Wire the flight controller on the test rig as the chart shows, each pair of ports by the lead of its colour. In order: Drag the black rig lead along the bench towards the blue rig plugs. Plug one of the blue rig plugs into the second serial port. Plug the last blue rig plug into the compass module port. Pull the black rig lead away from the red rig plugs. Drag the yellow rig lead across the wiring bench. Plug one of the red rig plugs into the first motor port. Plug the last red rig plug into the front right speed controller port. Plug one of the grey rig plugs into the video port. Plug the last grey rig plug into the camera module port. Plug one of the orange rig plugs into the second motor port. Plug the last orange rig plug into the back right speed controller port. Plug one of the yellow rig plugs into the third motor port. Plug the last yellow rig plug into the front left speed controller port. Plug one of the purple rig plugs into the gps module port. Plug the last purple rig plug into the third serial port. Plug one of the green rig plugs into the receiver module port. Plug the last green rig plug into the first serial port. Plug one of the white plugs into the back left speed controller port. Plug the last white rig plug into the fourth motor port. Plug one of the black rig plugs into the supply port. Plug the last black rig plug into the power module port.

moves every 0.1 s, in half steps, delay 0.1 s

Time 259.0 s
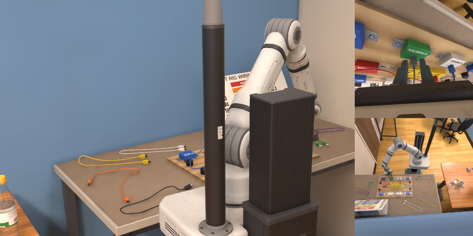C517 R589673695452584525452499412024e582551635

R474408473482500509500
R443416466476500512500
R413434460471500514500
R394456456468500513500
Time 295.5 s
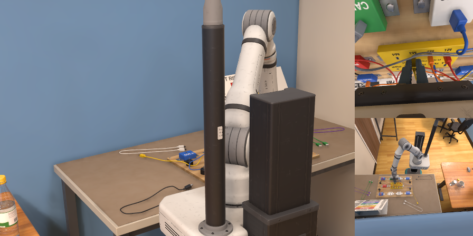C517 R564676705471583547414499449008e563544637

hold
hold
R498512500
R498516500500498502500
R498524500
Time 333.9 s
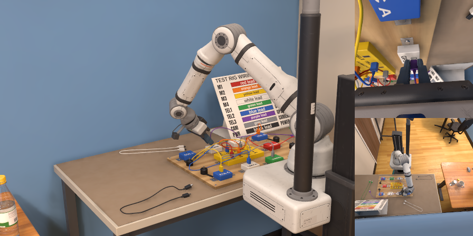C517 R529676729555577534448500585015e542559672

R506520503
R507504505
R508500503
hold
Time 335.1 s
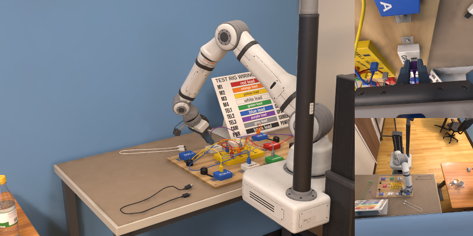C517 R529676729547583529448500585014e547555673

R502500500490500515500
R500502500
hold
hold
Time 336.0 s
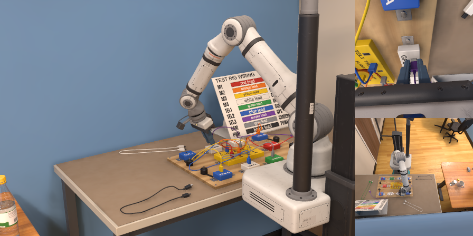C517 R530676730536591522447500585014e552552674

R502508502
R502510500
R504512501
R504514501
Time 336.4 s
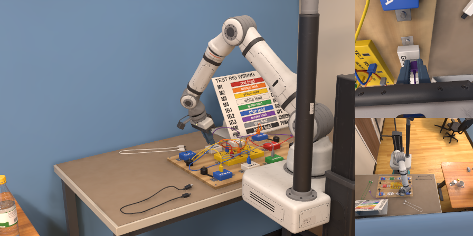C517 R530677730535591522447500585014e552552674

hold
hold
hold
R502512500
R502516500498502500500
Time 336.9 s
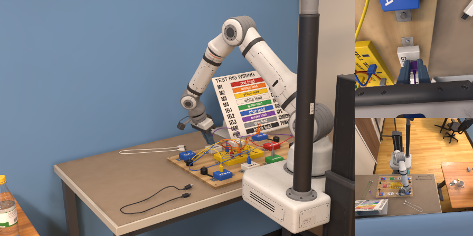C517 R530677730535591522447500585014e552552674

R500522500
R500530500
hold
hold
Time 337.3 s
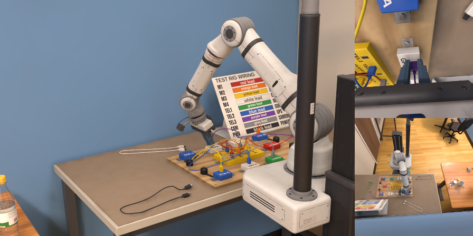C517 R530678730536590522448500585014e551553675

R502514500
R502504500
R502502500
hold
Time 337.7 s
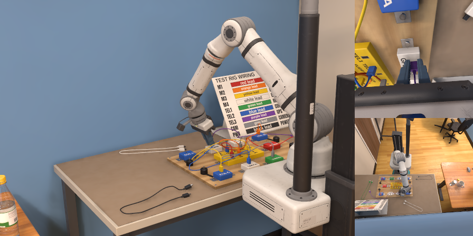C517 R530678730536591521448500585014e551553675

hold
R502502500500500500510
hold
hold
hold
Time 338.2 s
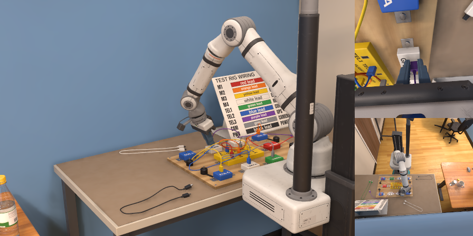C517 R530678730535591521448500585019e552553675

hold
hold
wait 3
R496468497500498498500
R495434495498496498500
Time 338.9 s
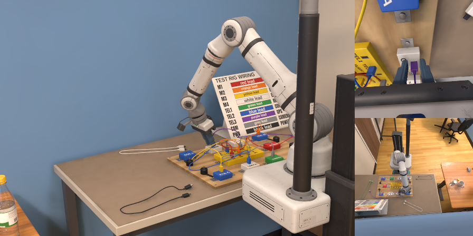C517 R530678730536591521448501585024e552553675

R497404493495490495500
R505394497489484490500
R510384500486478488500
R520378499482474485500
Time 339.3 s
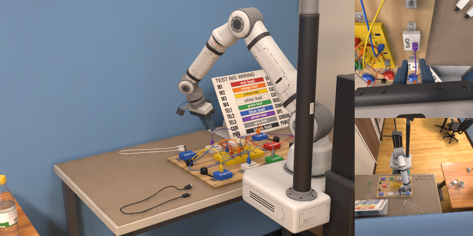C517 R529658729538590520440507580024e557545669

R531376499480470485500
R541382497478470484500
R554388493476468484500
R569396489474466484500
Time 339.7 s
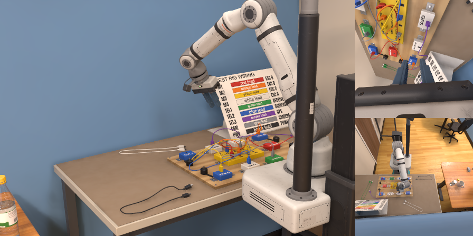C517 R536633729543589516426524563024e566536661

R586412482472466483500
R601432478470466485500
R614454482468464485500
R621470489466464484500
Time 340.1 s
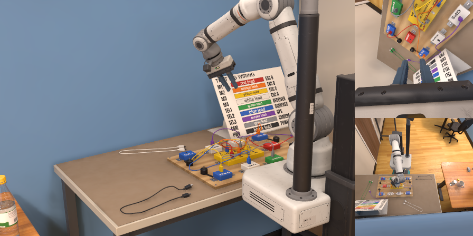C517 R554616725549587510417542537024e579529653

R621484505466464486500
R617494525463466488500
R607500550463466490500
R596504570463466492500
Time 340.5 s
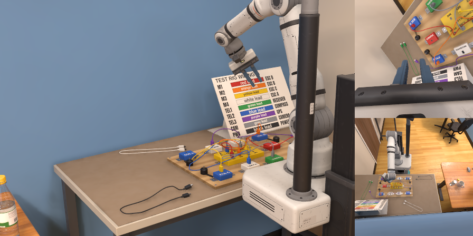C517 R579613728554584502416554503024e588526650

R585508587463466492500
R578514596461466494500
R568526602460466496500
R562536603462468498500
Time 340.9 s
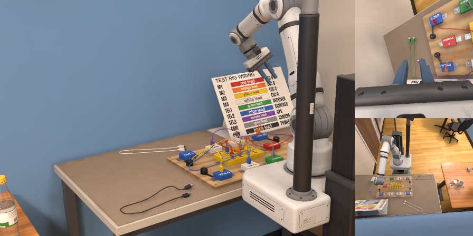C517 R597615745558581493421553468024e590530664

R555552600462470500500
R552566593461470502500
R545586582463470502500
R541600570465472504500
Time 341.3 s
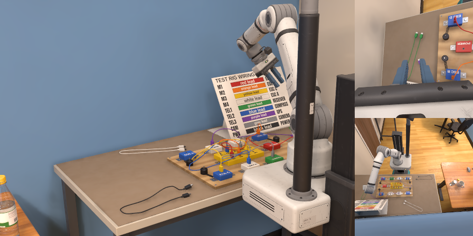C517 R608626765559579483431538439024e590544686

R534612554466474507500
R531618544466476507500
R527620531468478507500
R525616520472480508500
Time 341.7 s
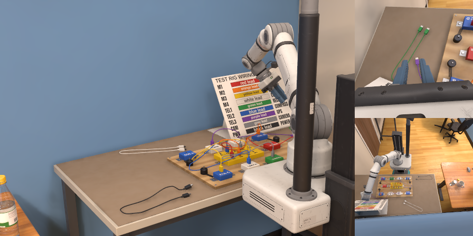C517 R615649775560576474443518420024e592562704

R522606512479482507500
R517592507483486505500
R514576500489492504500
R514562498493496503500
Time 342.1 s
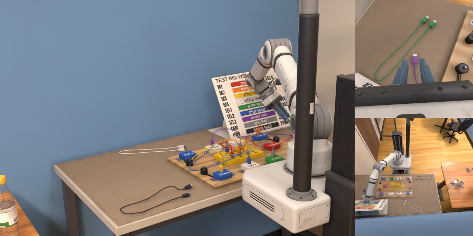C517 R620670777559574469452502413024e593578713

R511536498
hold
hold
hold
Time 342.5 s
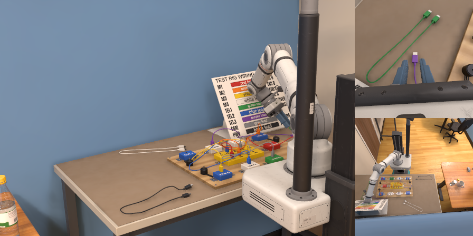C517 R621676777559574468452500412024e594583716

R510518491500498500500
R519538485
R523546485
R520540491
